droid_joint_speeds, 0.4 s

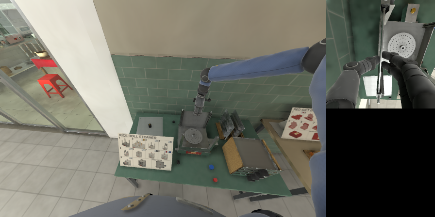R joints 102 32 -126 96 -60 7 -27, 800 -218 277, 0 0 -100, -100 1 0, 0, tips 0 -11 176, 15 11 178, -15 11 178. Torso joints 900. Base. Camera 139 3 977, 70 7 -71, 10 -100 0

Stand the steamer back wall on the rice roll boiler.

[0.00, 0.00, 0.00, 0.00, 0.00, 0.01, 0.00, 0.89, 0.000, -0.026, 0.001, 0.000, 0.029, 0.001, 0.000, 0.029, 0.001, 0.000, 0.000, 0.000, 0.000]
